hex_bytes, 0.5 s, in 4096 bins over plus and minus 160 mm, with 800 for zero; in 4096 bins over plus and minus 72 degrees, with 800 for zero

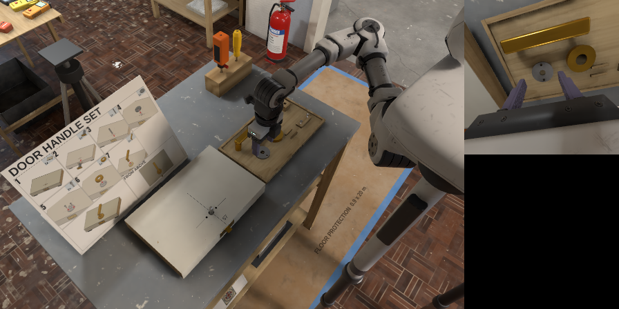R 99 869 676, 0 100 0, 66 0 76, 64. Base. Camera 926, 0 81 59, 100 0 0

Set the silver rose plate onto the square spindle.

80280788C80080080074E800800800
